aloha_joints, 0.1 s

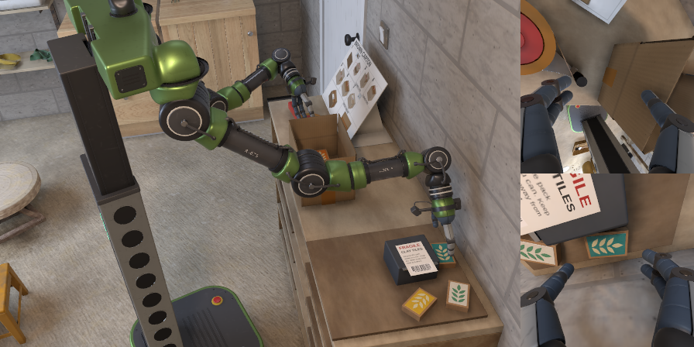R joints 21 45 50 -41 -89 -82, 684 -525 101, 16 -8 -98, 44 90 0, 97, tips 0 -58 145, 12 57 147, -12 57 147. L joints 13 30 74 71 -107 92, 642 181 149, 7 -48 -88, -8 -88 47, 99, tips 0 59 145, 12 -58 146, -12 -58 147. Torso joints 668. Base. Camera -179 -1281 1193, 30 73 -61, 90 -44 -8
[0.232, 0.527, 1.296, 1.246, -1.871, 1.614, 0.79, 0.000, 0.059, 0.145, 0.012, -0.058, 0.146, -0.012, -0.058, 0.147, 0.359, 0.782, 0.878, -0.707, -1.560, -1.439, 0.77, 0.000, -0.058, 0.145, 0.012, 0.057, 0.147, -0.012, 0.057, 0.147, 0.668, 0.000, 0.000, 0.000]

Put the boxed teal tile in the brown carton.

[0.232, 0.528, 1.294, 1.246, -1.871, 1.613, 0.79, 0.000, 0.059, 0.145, 0.012, -0.058, 0.147, -0.012, -0.058, 0.147, 0.360, 0.782, 0.861, -0.707, -1.546, -1.429, 0.77, 0.000, -0.057, 0.145, 0.012, 0.056, 0.147, -0.012, 0.056, 0.147, 0.669, 0.000, 0.000, 0.000]
